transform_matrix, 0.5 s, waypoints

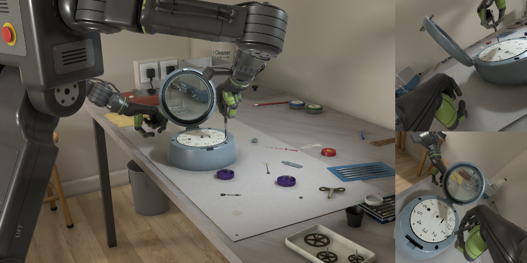R 464 -217 125, 7 7 -100, 53 84 9, 0, tips 18 35 107, 20 52 108, 7 45 63, -10 43 56, -22 41 51. L 449 45 25, 16 -34 -93, -83 47 -31, 3, tips 17 -34 107, 18 -60 107, 6 -43 74, -10 -40 66, -21 -39 59. Base. Camera -638 -989 554, 74 59 -33, 61 -79 -4
right matrix: -0.847 0.527 0.068 0.464 0.531 0.844 0.068 -0.217 -0.022 0.094 -0.995 0.125; gripper: 0.000; thumb: 0.018 0.035 0.107; index: 0.020 0.052 0.108; middle: 0.007 0.045 0.063; ring: -0.010 0.043 0.056; little: -0.022 0.041 0.051
left matrix: -0.541 -0.827 0.156 0.449 -0.815 0.469 -0.339 0.045 0.207 -0.310 -0.928 0.025; gripper: 0.003; thumb: 0.017 -0.034 0.107; index: 0.018 -0.060 0.107; middle: 0.006 -0.043 0.074; ring: -0.010 -0.040 0.066; little: -0.021 -0.039 0.059
base: 0.000 0.000 0.000

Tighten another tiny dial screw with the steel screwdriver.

right matrix: -0.509 0.856 0.097 0.462 0.861 0.509 0.027 -0.217 -0.026 0.097 -0.995 0.124; thumb: 0.021 0.049 0.100; index: 0.022 0.040 0.100; ring: -0.011 0.043 0.056; little: -0.021 0.041 0.052
left matrix: -0.533 -0.831 0.159 0.449 -0.822 0.464 -0.329 0.045 0.200 -0.306 -0.931 0.025; ring: -0.010 -0.040 0.065
